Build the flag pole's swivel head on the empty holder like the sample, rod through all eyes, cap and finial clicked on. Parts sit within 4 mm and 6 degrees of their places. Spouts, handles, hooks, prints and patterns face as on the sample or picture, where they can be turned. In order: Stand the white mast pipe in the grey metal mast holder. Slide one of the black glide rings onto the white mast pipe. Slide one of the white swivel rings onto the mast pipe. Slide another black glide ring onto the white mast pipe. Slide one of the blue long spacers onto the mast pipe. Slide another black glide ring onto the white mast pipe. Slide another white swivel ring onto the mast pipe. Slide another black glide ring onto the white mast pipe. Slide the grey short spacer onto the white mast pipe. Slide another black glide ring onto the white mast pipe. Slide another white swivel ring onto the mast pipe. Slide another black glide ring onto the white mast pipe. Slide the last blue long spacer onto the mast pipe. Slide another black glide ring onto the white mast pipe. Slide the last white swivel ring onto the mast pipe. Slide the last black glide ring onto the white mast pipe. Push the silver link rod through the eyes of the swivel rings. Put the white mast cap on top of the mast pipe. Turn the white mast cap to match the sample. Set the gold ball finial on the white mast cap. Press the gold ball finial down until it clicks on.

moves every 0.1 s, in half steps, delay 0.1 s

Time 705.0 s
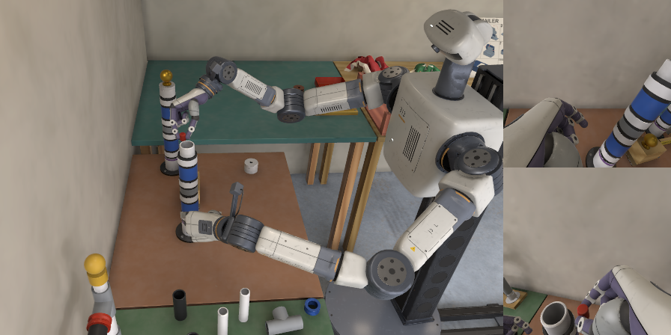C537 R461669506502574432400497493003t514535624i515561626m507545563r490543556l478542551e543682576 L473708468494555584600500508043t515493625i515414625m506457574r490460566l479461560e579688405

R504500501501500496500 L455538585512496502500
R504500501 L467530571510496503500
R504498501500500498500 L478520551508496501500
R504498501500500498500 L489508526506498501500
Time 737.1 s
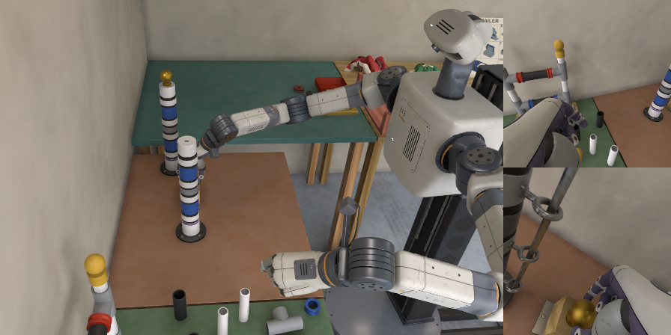C537 R461729532499600500400499505022t515520624i515571625m506543573r490540565l479539559e549691585 L524671391494581558600501510043t515493624i515413625m506457574r490460566l479461559e630658366

Rt501512498i501489498
Rt501512498m500500497r500500497
Rt501512498m500500497r500500497l501500498
Rm500500497l501501498
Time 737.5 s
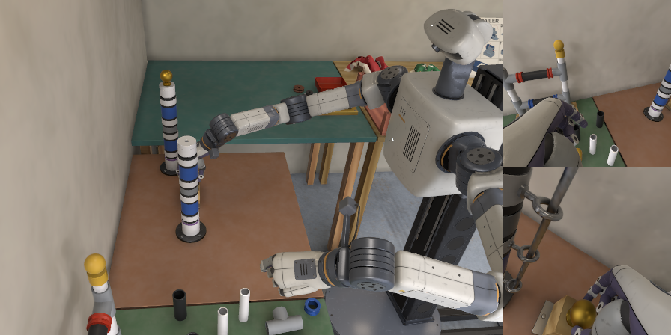C537 R461729532499600500400499505021t515521624i515571625m506543570r490540562l479539556e549691585 L524671391494581558600501510043t515493624i515413625m506457574r490460566l479461559e630658366

Rm500500497r500500497l500500498
Rm500500497r500500497l500500498
R500492500
R500476500m500500497r500501498l500501498
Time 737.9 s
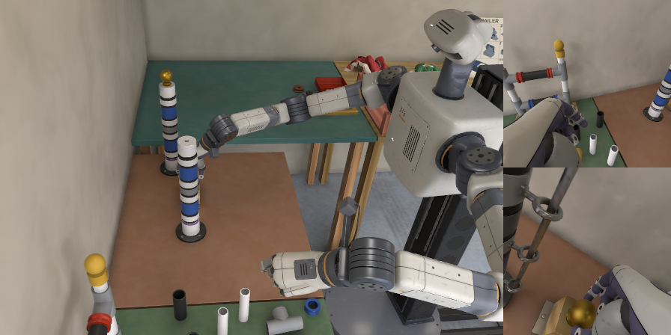C537 R461729532499600500400499505021t515521624i515571625m506544566r491540559l479540554e549691585 L524671391494581558600501510043t515493624i515413625m506457574r490460566l479461559e630658366

R500456500
R500438498
R501418494m500501498r499501499l500501499
R502398486
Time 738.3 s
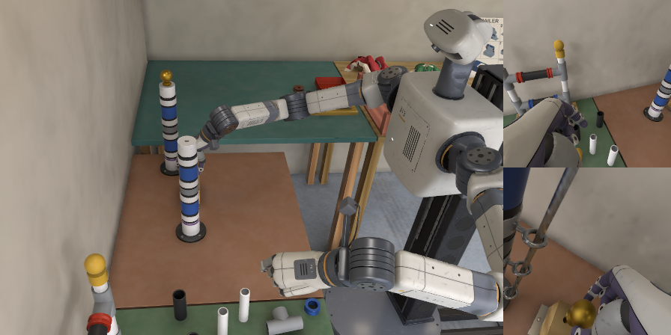C537 R461717531498600500400498505021t515521624i515571625m506544564r490541558l479541552e547687585 L524671391494581558600501510043t515493624i515413625m506457574r490460566l479461559e630658366

R503388479
R505382475m500501500r500501499l500501499e471442480
R506384471e473438477
R506382467
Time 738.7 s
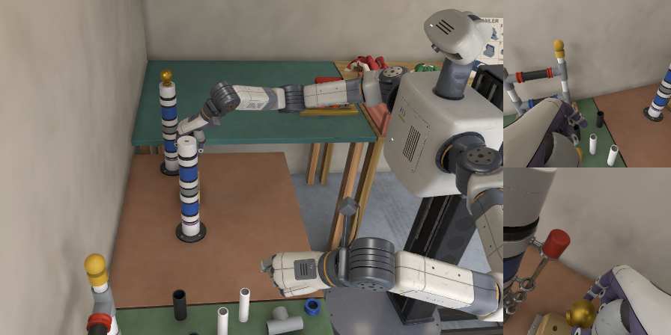C537 R462695527498600500400498505022t515521624i515571625m506545563r490542556l478542551e542676582 L524671391494581558600501510043t515493624i515413625m506457574r490460566l479461559e630658366

R505384463
R505386461
R506388457
R506392451
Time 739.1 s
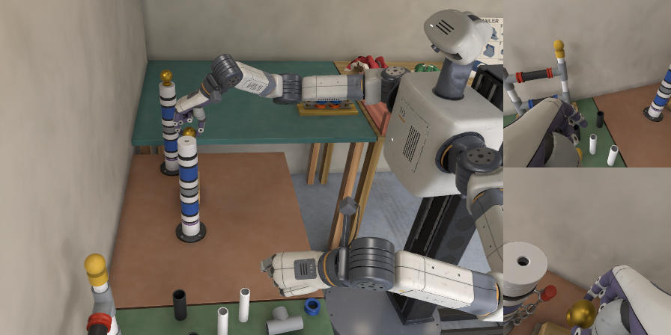C537 R463672519499600500400499505022t515521624i515571625m506545563r490542556l478542551e537663572 L524671391494581558600501510043t515493624i515413625m506457574r490460566l479461559e630658366

R505396443500498500500
R505400433
R504418425
R503442417
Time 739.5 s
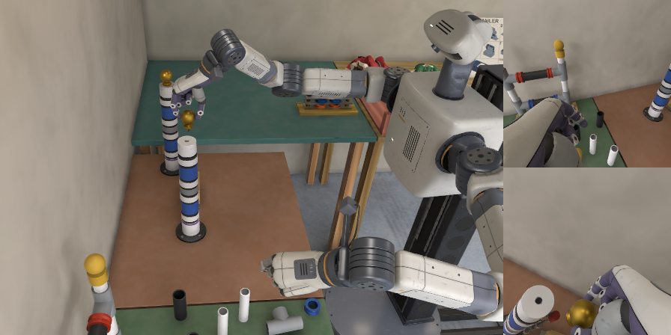C537 R464651504499600500400499504022t515521624i515571625m506545563r490542556l478542551e536648558 L524671391494581558600501510043t515493624i515413625m506457574r490460566l479461559e630658366

R502474425
R503502443500502500500
R500514470
R498512488
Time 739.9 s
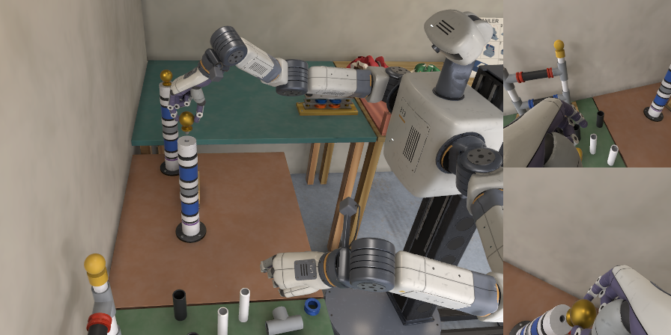C537 R465650494499600500400499505022t515521624i515571625m506545563r490542556l478542551e538644547 L524671391494581558600501510043t515493624i515413625m506457574r490460566l479461559e630658366

Rt500511498r500501499
hold
hold
R500510502
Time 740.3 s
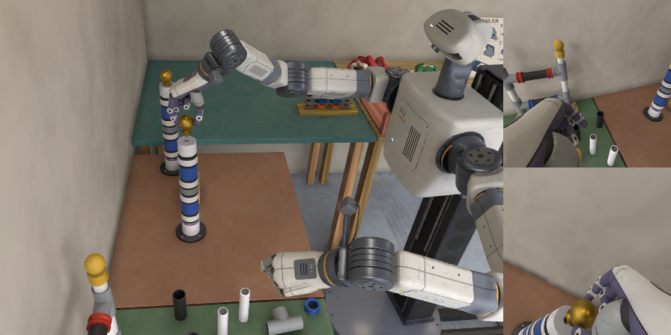C537 R465651494499600500400499505022t514521624i515571625m506545563r490543556l478542551e538644547 L524671391494581558600501510043t515493624i515413625m506457574r490460566l479461559e630658366

R501520504e496510513
R501524504
R498520502
R500522500
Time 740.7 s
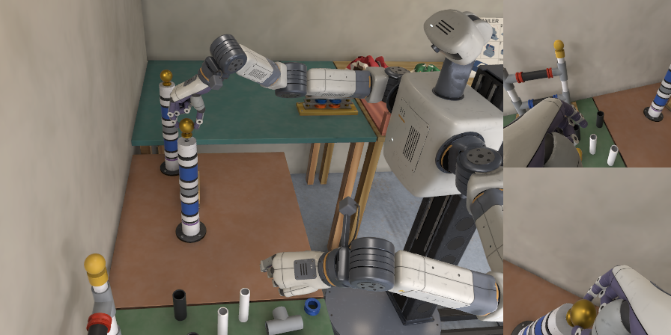C537 R464655495499600500400499505022t514521624i515571625m506545563r490543555l478542551e537647549 L524671391494581558600501510043t515493624i515413625m506457574r490460566l479461559e630658366

R500522498
R500516500
hold
hold
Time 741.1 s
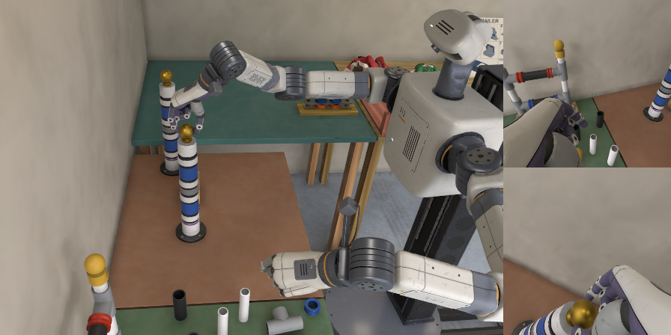C537 R464658494499600500400499505022t514521624i515571625m506545563r490543555l478542551e537649550 L524671391494581558600501510043t515493624i515413625m506457574r490460566l479461559e630658366

hold
Rt500506499i501494499
Rt500499500i500499500
Rt500498500i500502500
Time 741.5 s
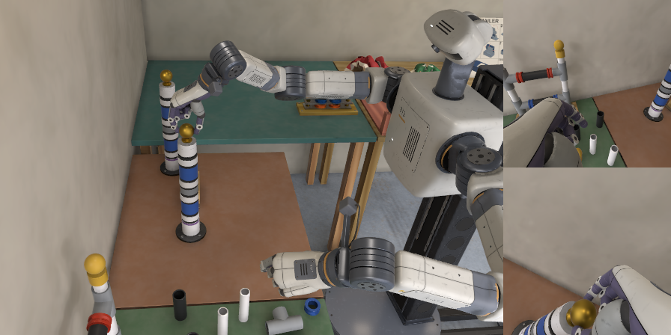C537 R464658494499600500400499505024t514520624i515572625m506545563r490543555l478542551e537649550 L524671391494581558600501510043t515493624i515413625m506457574r490460566l479461559e630658366

Rt500496500i500504500
Rt500496500i500504500
Rt500497500i500503500
Ri500502500m500499505r500499502l500500502
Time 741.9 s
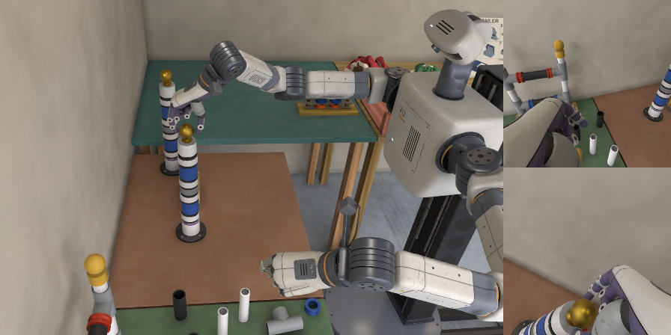C537 R465658494499600500400499505029t514516624i515576625m506545563r490543556l478542551e537649550 L524671391494581558600501510043t515493624i515413625m506457574r490460566l479461559e630658366

Ri500502500m500498507r500498506l501498505
R500490500t501500500m500498507r500499505l501496505
R500472500m500500506r500499507l501498505
R500458498m500500504l500500503
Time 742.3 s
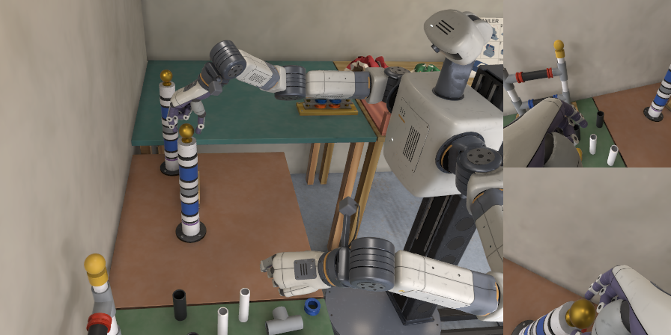C537 R464656495499600500400499505029t515516624i515577625m506543571r490541562l479539556e537647549 L524671391494581558600501510043t515493624i515413625m506457574r490460566l479461559e630658366

R500450498m500500503r500499504l500500503
R500462500
R500478500
hold
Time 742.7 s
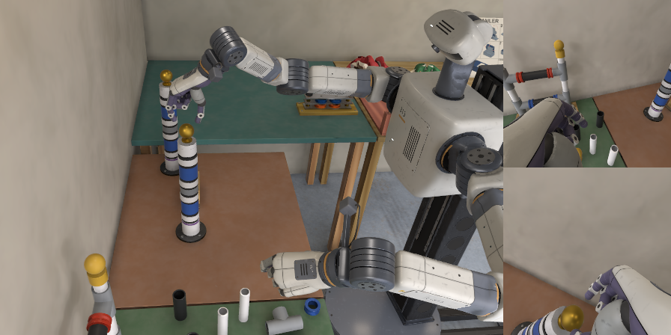C537 R465648494499600500400499505029t515516624i515578625m506543574r490540566l479539559e538642547 L524671391494581558600501510043t515493624i515413625m506457574r490460566l479461559e630658366

hold
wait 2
Rt515505501i500511500m500501506r500500502
Rt541528493i503531495m498510531r499500516l501498505
Rt552550477i506549485m497552551r496526548l497507529
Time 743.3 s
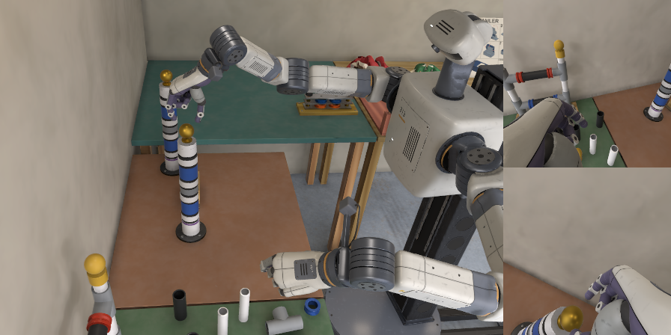C537 R464648494499600500400499505030t524518625i515584626m506543578r490540567l479539559e538642547 L524671391494581558600501510043t515493624i515413625m506457574r490460566l479461559e630658366

Rt537566461i510551474m498596530r492577547l487542544
Rt499566454i509531481m500595499r493598517l477575525
Rt485543470i506513489r496575488l483572500
Rt489517487i503507493m501518487l493543484
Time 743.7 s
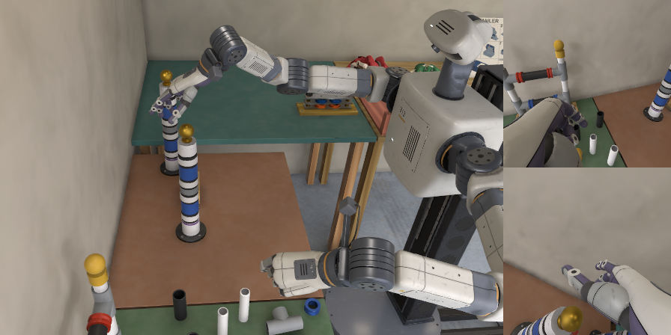C537 R464648494499600500400499505028t562599577i526638602m504645610r482632609l459605599e538642547 L524671391494581558600501510043t515493624i515413625m506457574r490460566l479461559e630658366

Rt493504498m500508492r500510491l500516488
R500500500500500502500t497502500m500505494r500507493l502507493
R498504500501500506500i500501499
R494510499502500512500l501502498
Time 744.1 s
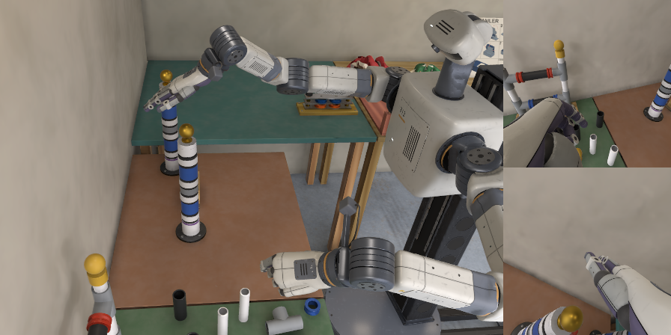C537 R464648494498600500400498505030t557603575i527643597m504653603r482643599l460622586e538642547 L524671391494581558600501510043t515493624i515413625m506457574r490460566l479461559e630658366

R490520497501500520500t501500500
R485530496502500528500t500500499
R481540496502500532500t499500500
R481546494503500536500t497501500
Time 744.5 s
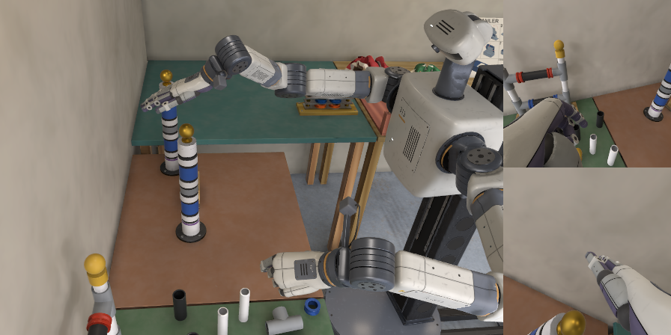C537 R461653494480598501402480505030t557603574i527644597m504653602r482645597l460623585e536651552 L524671391494581558600501510043t515493624i515413625m506457574r490460566l479461559e630658366

R481554494501500536500t494502500
R481558494501500536500t498501500e501554536
R483560496502500530500t502499500e504550530
R488558498501500524500e505546522
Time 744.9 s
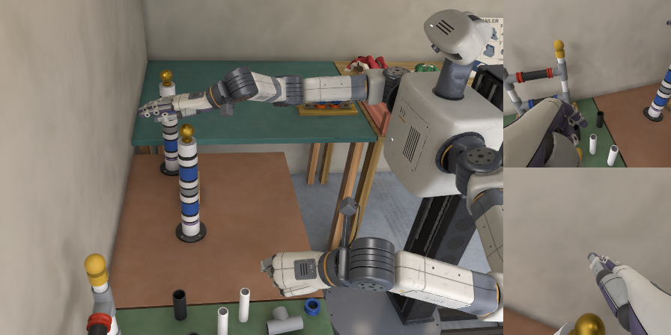C537 R457663493459591502409459505028t553605574i527644597m504653602r482645597l460623585e537662559 L524671391494581558600501510043t515493624i515413625m506457574r490460566l479461559e630658366

R494550497500500514500
R498538498
R500528500
R500522502
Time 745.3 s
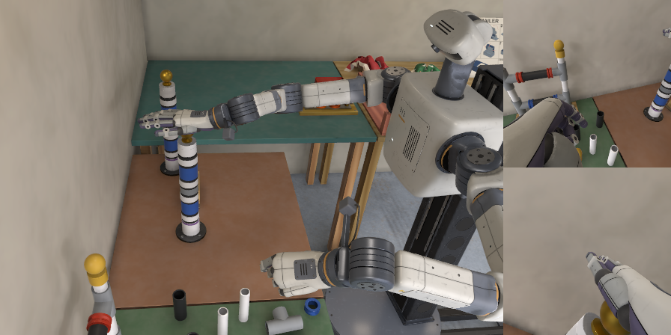C537 R455672492451587502413451505030t556604574i527644597m504653602r482645597l460623585e537668561 L524671391494581558600501510043t515493624i515413625m506457574r490460566l479461559e630658366

R500522500
R498526500
R496528501
hold
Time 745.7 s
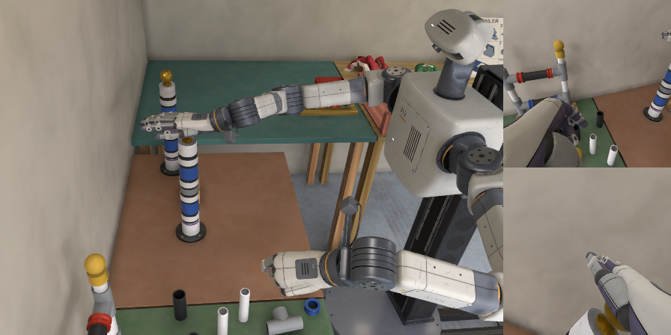C537 R456673492451587502413451505030t556604574i527644597m504653602r482645597l460623585e538669561 L525671391494581558600501510043t515493624i515413625m506457574r490460566l479461559e630658366

hold
R496512501
R496496501
R496476501
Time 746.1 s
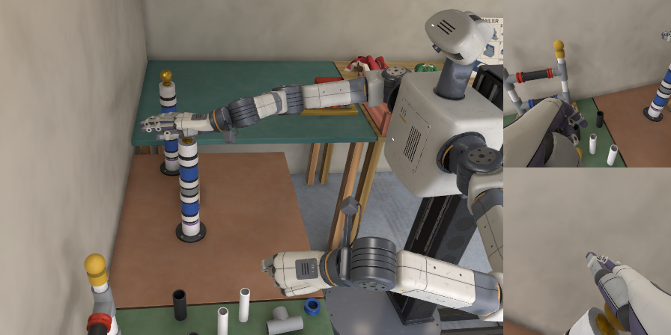C537 R456673492452588502412452505030t556604574i527644597m504653602r482645597l460623585e537668560 L525671391494581558600501510043t515493624i515413625m506457574r490460566l479461559e630658366

R504452501500500500500
R525428509499500494500e495460507
R549418518498500488500e494454513
R566420528499500480500e494452517
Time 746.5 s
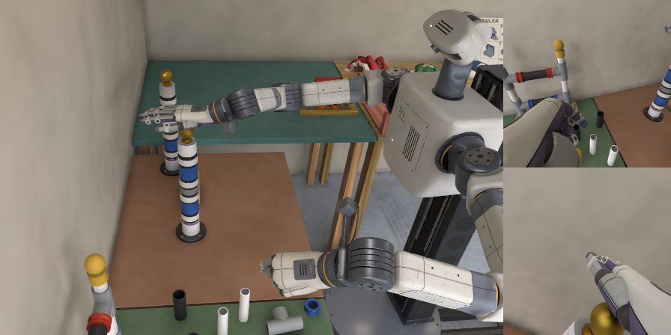C537 R458663493455589502411455505030t556604574i527644597m504653602r482645597l460623585e536662561 L524671391494581558600501510043t515493624i515413625m506457574r490460566l479461559e630658366

R579428532499500474500 Le502498500
R585430535498500472500
R590430537498500472500
R591434536500500470500
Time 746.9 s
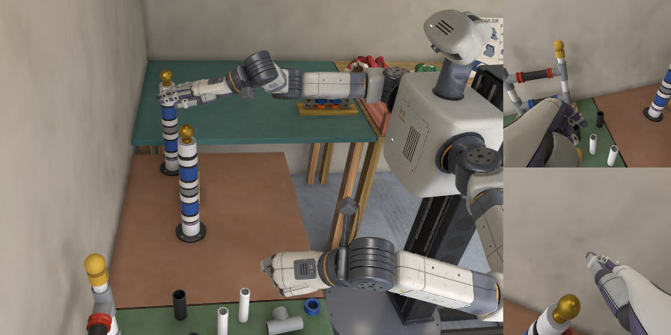C537 R475648500470595501405470505030t556604574i527644597m504653602r482645597l460623585e536654565 L524671391494581558600501510043t515493624i515413625m506457574r490460566l479461559e630658366

R591436534500500470500e502436516
R589436533500498470500e509414535
R583440534500500472500e519392554
R566454530499500476500e523408549
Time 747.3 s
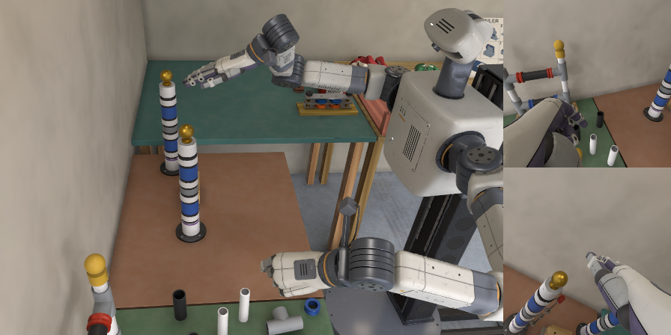C537 R493636506489599501401489505030t556604574i527644597m504653602r482645597l460623585e538639571 L524672391494581558600501510043t515493624i515413625m506457574r490460566l479461559e630658366

R545466520498502484500e521430536
R521484509499500490500e513464519
hold
hold
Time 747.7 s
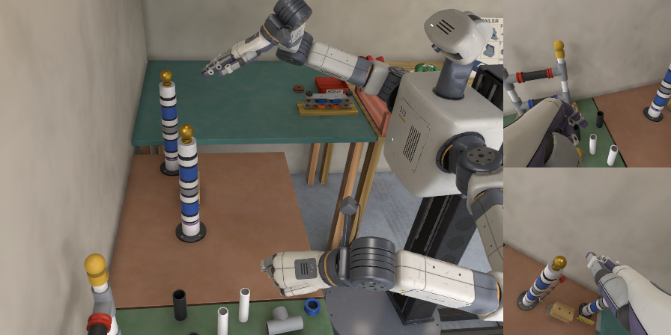C537 R502630510498600500400498505030t556604574i527644597m504653602r482645597l460623585e541629576 L524671391494581558600501510043t515493624i515413625m506457574r490460566l479461559e630658366

hold
hold
hold
hold
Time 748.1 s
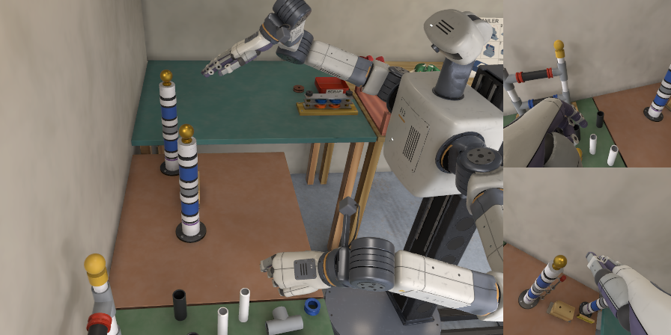C537 R501630510499600500400499505030t556604574i527644597m504653602r482645597l460623585e540629576 L524671391494581558600501510043t515493624i515413625m506457574r490460566l479461559e630658366

hold
hold
hold
hold
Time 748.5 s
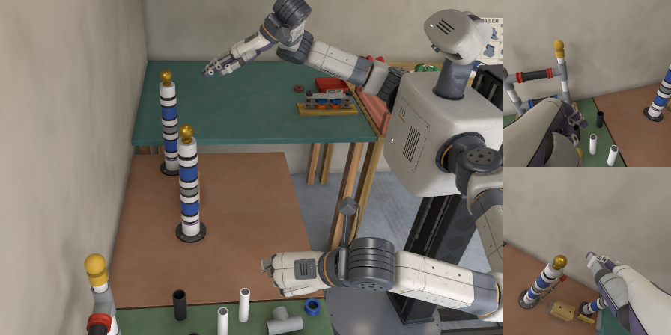C537 R501630510499600500400499505030t556604574i527644597m504653602r482645597l460623585e540629576 L524671391494581558600501510043t515493624i515413625m506457574r490460566l479461559e630658366

hold
hold
hold
hold
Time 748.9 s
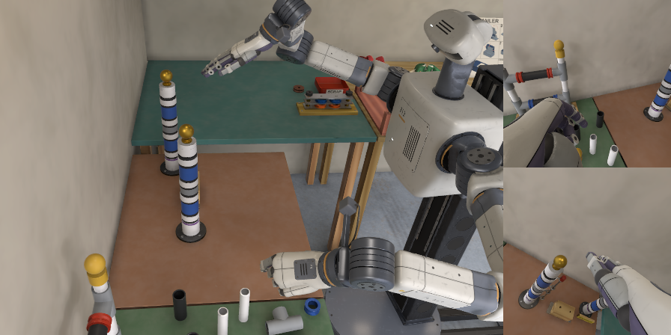C537 R501630510499600500400499505030t556604574i527644597m504653602r482645597l460623585e540629576 L524671391494581558600501510043t515493624i515413625m506457574r490460566l479461559e630658366

done
